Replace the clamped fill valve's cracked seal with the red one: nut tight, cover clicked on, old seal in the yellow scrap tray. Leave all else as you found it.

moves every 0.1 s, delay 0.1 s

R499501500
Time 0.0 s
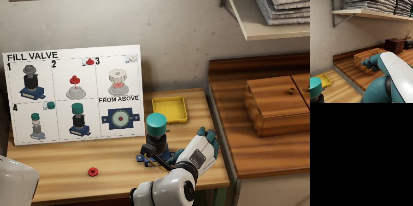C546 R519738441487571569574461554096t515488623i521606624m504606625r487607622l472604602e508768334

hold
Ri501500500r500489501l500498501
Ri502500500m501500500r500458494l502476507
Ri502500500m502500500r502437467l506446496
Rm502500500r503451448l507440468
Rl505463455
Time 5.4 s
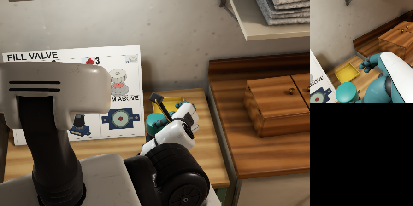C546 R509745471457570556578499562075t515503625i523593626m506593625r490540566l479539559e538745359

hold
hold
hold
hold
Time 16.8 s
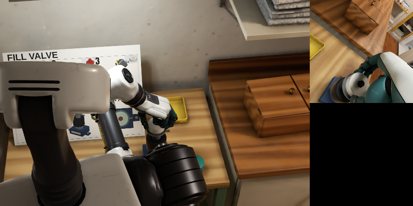C546 R500762483500600500599500514042t514518624i524575625m506575625r490540558l479540553e488740404

R500500499r500501499l500501499
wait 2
R500500499500477500500i498479495r499501499l500501499
R500500499500454501500
R500500499501442500500
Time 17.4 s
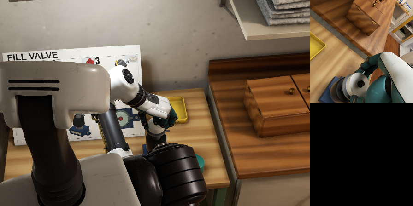C546 R500762483500600499594500534042t515518624i524575625m505574625r490542556l478542551e491744399

R500500499501441500500
R500500499501441500500
R499500499501441500500
R499500499501443500500
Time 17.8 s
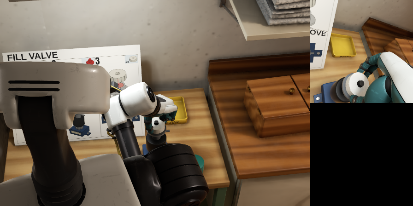C546 R501762483500600500539500592042t516518624i524575625m505574625r490542556l478542551e507749389

R499500499500444501500
R499500499500446501500
R499500499500447501500
R499501498500447501500
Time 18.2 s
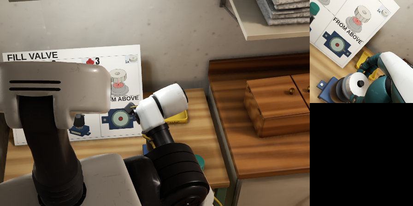C546 R501762483501600500463500593042t516519624i524576625m505575625r490542556l478542551e536742391

R499501498499446501500
R499501498499445501500
R499501498499444501500
R499501498499443500500
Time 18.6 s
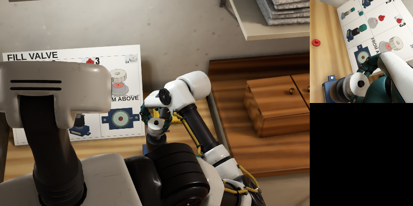C546 R501762483501600501409500542042t515519624i524576625m505575625r490542556l478542551e545732403

R499501498499441500500
R499500498499447501500t502524494i499486497m501488496r500501500
R499500498499465501500t500504500i500498500m500498500r500501500
R500500498500482500500t500499500i500502500m500502500r500499500
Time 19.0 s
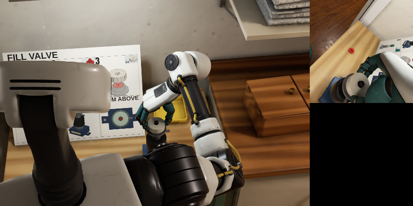C546 R500762483499600500405499469043t514518624i524575625m506575625r490542556l478542551e531728418

R500500498t501497500i500505500m499504500r500499500
R500500499500507499500t501493500i500508500m500508500r500499501l500499501
R500501499500530499500t501492500i500508500m501509500r500498503l501497503
R500501499500549500500t501495500i500503500m501504500r500499506l501497504
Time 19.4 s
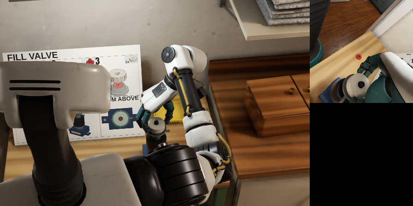C546 R500762483500600500405500467055t514512624i524582625m505581625r490541557l478541551e534729416

R500500498500557500500t501500500m501500500r500499504l501499505
R499500499500558501500t500502500i500498500r500500503l500500503
R498500500501557501500i500499500r500501504l500500502
R498500500501556500500l500500502
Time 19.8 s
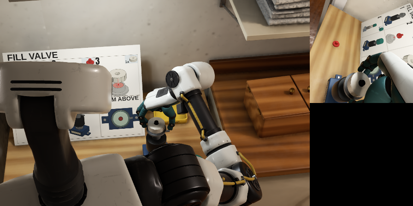C546 R501762482501600499410501543058t515510624i524583625m506583625r490540562l478539556e546733399

R498500500501555500500r500500502
R498500500501553500500r500500502l501500502
R498500500501553500500
R499500500500555499500r500500501
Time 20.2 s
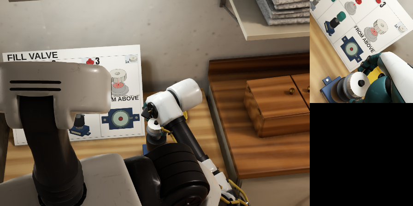C546 R501762482500600499463500593058t515510624i524583625m506583625r490540566l479539559e530744389

R499500500500557499500
R498500500500558499500
R498500499500559499500
R498500499500559499500
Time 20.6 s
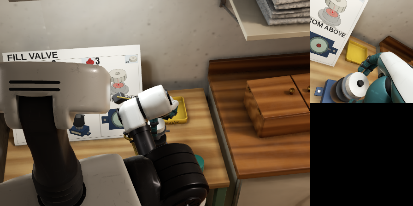C546 R501762482499600500541501591058t515510624i524583625m506583625r490540566l479539559e502748390

R499500500500560498500
R498500500499560498500t500502500i500499500m500499500
R498499500500549499500t500505500i500495500m500495500
R499499500500530499500t500505500
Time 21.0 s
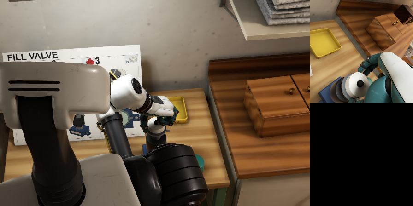C546 R501762482499600500595501533056t515511624i524582625m506583625r490540566l479539559e489742402

R500499500500514499500t500505500i500495500m500495500
Rt500504500i500495500m500495500
R499500499500486500500t500499500i500495500m500495500
R499501499500463500500i500499500m500495500
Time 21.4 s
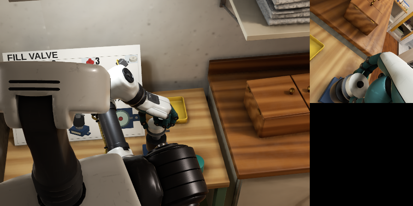C546 R501761483500600500599500515046t515515624i524576626m506576625r490540566l479539559e489741403

R499501499500447500500t501508499i500496499m500496499
R499501499500441500500t502524496i499488498m500490497r500500497l500500498
R499501499500440500500t503537490i498481496m500483494
R499500499501440500500t503539488i498480495m499481493r500500497l501500497
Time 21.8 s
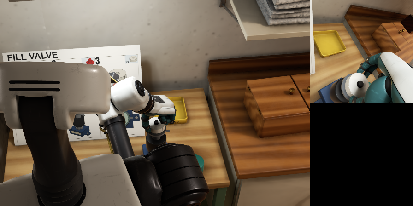C546 R501762483500600499564500577043t516517624i524575625m506574625r490540565l479539558e499748391

R499500499501441501500t503539487i498478495m499479493r500500497
R499500499500444501500r500500497l501501498
R499500499500445500500i497478494r500500497l500500498
R498501498500447501500r500500497l500500498
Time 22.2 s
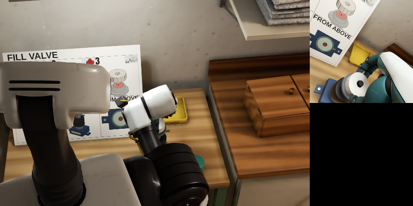C546 R501761483501600500489501599041t516518624i525575626m505574625r490540561l479540555e526746389

R498501498500447501500
R499501498500445501500r500501497l500501498
R499501498500444501500
R500501498499443501500
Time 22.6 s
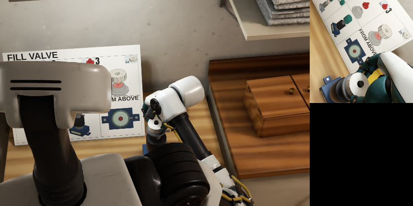C546 R501761483501600500424501565041t515518624i524575625m505574625r490541558l479540553e545734398

R500501498499444501500r499501499l500501499
R500501498499442501500
R500501498499443500500t503532491i498482496m501483494r500501499
R500501498499457500500t501513498i499493499m500493498
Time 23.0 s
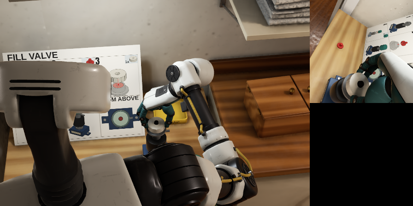C546 R500761483500600501400500491041t514518624i524575625m505574625r490542557l478541552e535729414

R500500498499475500500t500499500i500501500m500501500r501499500l500499501
R500500498500490500500t501498500i500503500m499503500r500499501
R500500498500500500500t501496500i500505500m500505500
R500501498500521500500t501491500i500510500m501509500r500499504l501499502
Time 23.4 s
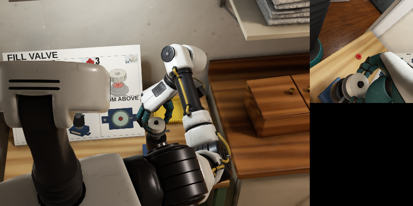C546 R501761483500600500408500460047t514515624i524577625m504577626r490541557l478540552e530728419

R500501499500543500500t501493500i500506500l501498503
R500500499500555500500t500497500i500502500m501503500r500498504l501499505
R499499499500558500500t500501500i500498500r500500505
R498500499501557500500t500502500l500500503
